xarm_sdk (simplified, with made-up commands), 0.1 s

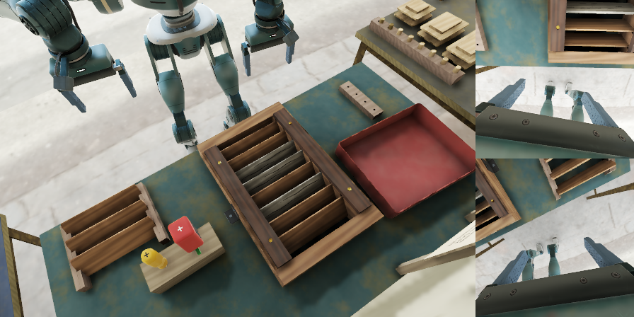R 515 -247 280, 0 0 -100, 0 -100 0, 110. L 485 170 204, 0 0 -100, 0 -100 0, 110. Base. Camera 1039 -62 743, -49 9 -87, 32 94 -8
right.set_servo_cartesian([514.9, -247.5, 279.7, 180.0, -0.2, 0.0])
right.set_gripper_position(850)
left.set_servo_cartesian([484.6, 169.5, 203.8, 179.9, -0.1, 0.1])
left.set_gripper_position(850)
base.move(0.0, 0.0, 0.0)

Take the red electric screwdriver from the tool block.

right.set_servo_cartesian([516.7, -248.1, 278.4, 180.0, 0.0, 0.0])
left.set_servo_cartesian([486.2, 169.1, 202.9, 180.0, 0.0, 0.1])
base.move(22.5, -9.9, 0.8)
